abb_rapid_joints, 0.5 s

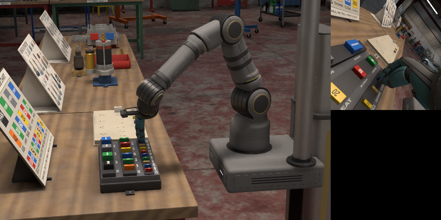R joints -23 16 2 111 -40 75 130, 419 36 49, 1 -8 -100, 6 -100 8, 0, tips 13 34 105, 19 47 105, 5 46 105. Torso joints 444. Base. Camera 534 1672 628, -11 -95 -29, -99 12 -1
MoveAbsJ [-22.6,15.9,2.2,111.0,-40.3,75.3,130.0], vmax, fine, tool0;
g_MoveTo 0.0;
Set_thumb [12.7,34.1,104.5];
Set_index [19.4,47.1,105.1];
Set_middle [5.2,46.3,105.3];
Set_torso [443.7];
Set_base [0.0,0.0,0.0];

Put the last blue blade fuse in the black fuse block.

MoveAbsJ [-22.8,16.3,2.2,111.7,-41.2,74.2,130.7], vmax, fine, tool0;
g_MoveTo 0.5;
Set_thumb [13.9,51.1,97.5];
Set_index [18.0,39.7,102.5];
Set_middle [4.6,38.1,101.4];
Set_base [0.1,0.2,0.0];
